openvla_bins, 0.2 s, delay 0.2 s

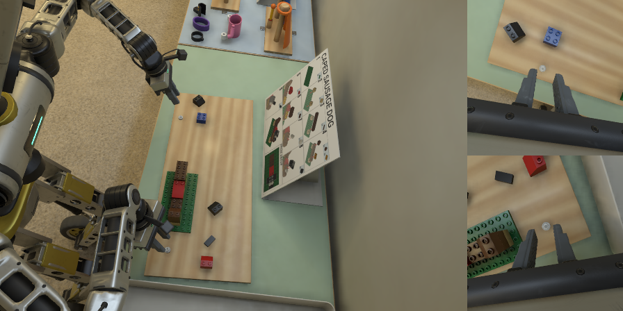R -183 222 901, 26 62 74, -24 79 -57, 26. L -187 -188 1123, 29 52 80, 8 82 -56, 26. Base. Camera 947, 11 -56 -82

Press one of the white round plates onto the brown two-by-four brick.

131 134 136 128 128 128 60 128 128 128 128 128 128 60 128 128 128
